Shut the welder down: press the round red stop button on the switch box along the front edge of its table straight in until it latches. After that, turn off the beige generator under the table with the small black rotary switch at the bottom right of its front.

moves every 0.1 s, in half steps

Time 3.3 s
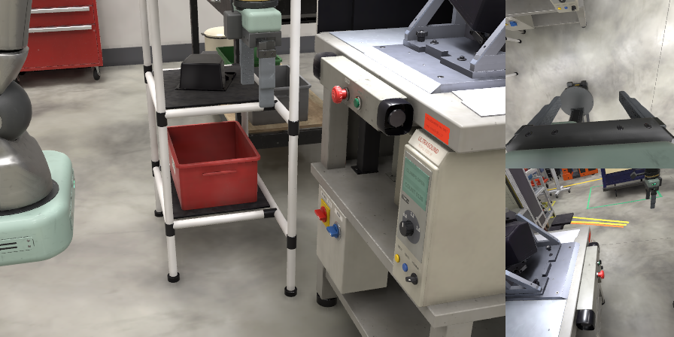C524 R500571477500600500522500402110e415492503

R500500500500500500460
R504504511500500494460
R507512529503500484460
R512520549505500475460
R517524564507500468460
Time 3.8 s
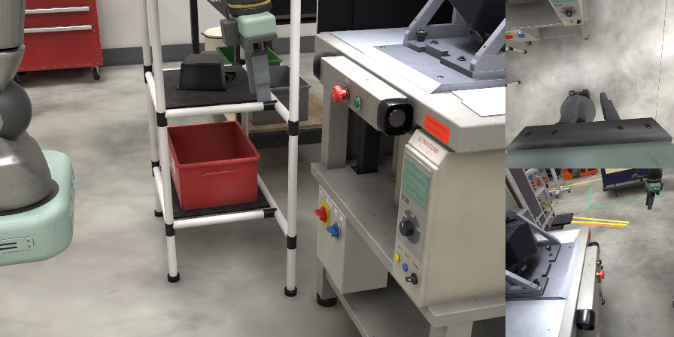C524 R502574485514599502522499402029e410491503

R520530580508500466461
R520532586507500464500
R521534592507500462500
R520532592507502462500
R521532592509502463500
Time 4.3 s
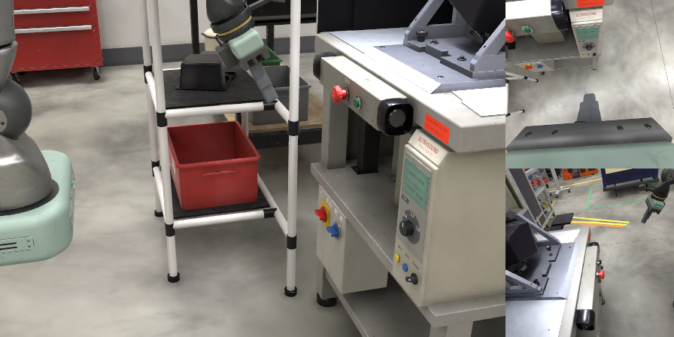C524 R508583509546588508520498402000e400489504

R521532590509500463500
R521532590507500464500
R521530592507500464500
R521530592509498463500
R520530592509500463500
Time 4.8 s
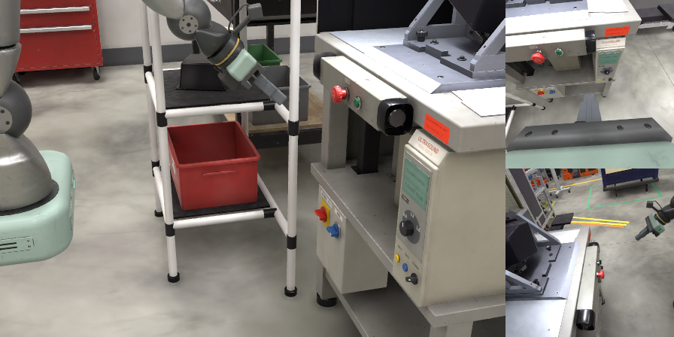C524 R514591533573567514520499402000e405490509

R520530594509500461500
R521530592507500462500
R523528589507500464500
R525528591509500463500
R527528590509498463500
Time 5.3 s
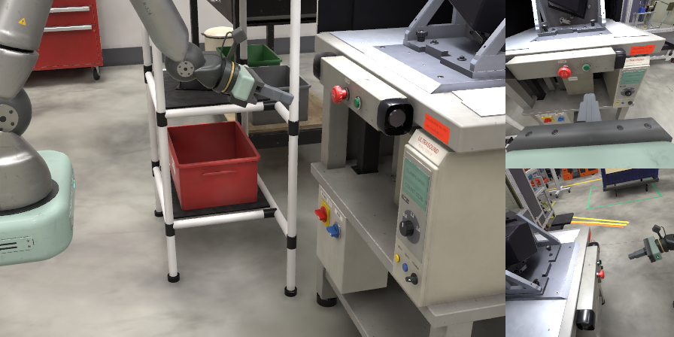C524 R520599558591537518519499402000e424498525

R528526587509498463500
R530522581509500461500
R533518569507500462500
R529512551507498468500
R527504531507498475500
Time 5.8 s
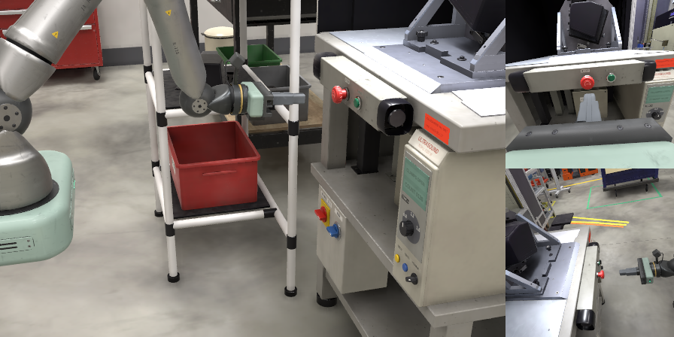C524 R529604577598505520520500402000e442516545

R518500517503500484500
R508500506
hold
hold
R504500501
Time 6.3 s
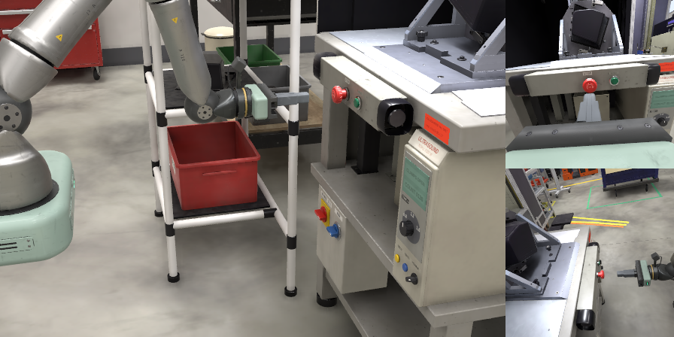C524 R530604578598500520520500402000e445520548

R520500504500498500500
R539500509
R549500509
R549500509
R543500509
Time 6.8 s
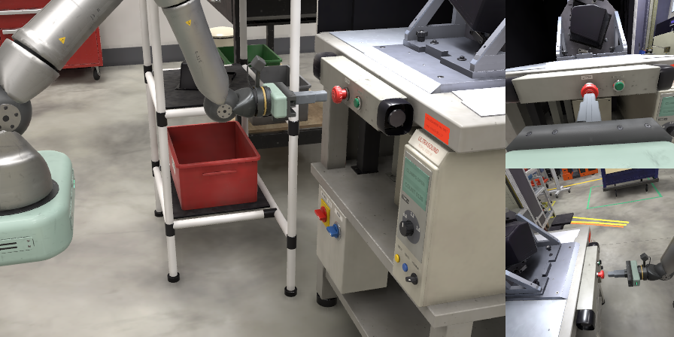C524 R542604580598500521521500402000e448523547

R532500508
R523500505
R518502503
R518502503
R516502503
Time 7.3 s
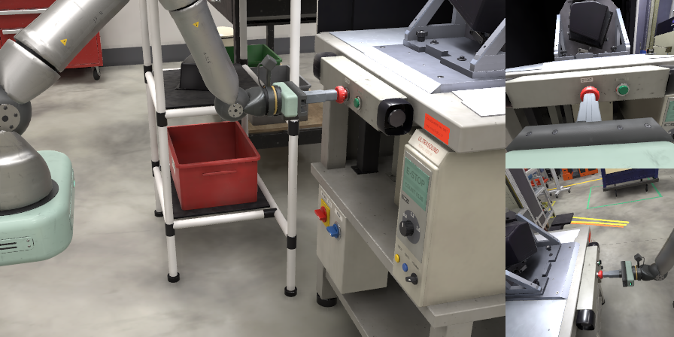C524 R546604581598500521521500402000e450525547

hold
hold
R493500498
R474502492503500501530
R457512478509500501500
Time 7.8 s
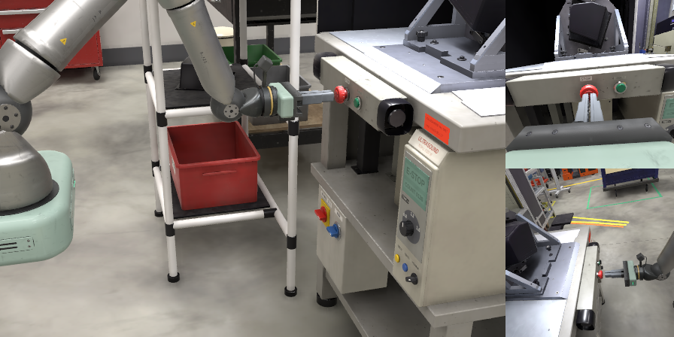C524 R542605580598500521521501402018e450524547

R454528462513500502500
R469548443518500505500
R483562430525500505500
R498572423527500506500
R507574424527500506500
